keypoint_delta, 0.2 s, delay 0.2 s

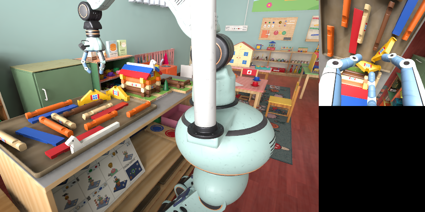R -298 186 868, 0 100 -1, -71 1 71, 53, tips 0 -35 147, 30 17 147, -30 17 147. Base. Camera 1197, 0 40 92, 100 -1 0

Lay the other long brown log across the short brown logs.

R444562452505501514495500487t500499500i501500500m499501500 B500500500
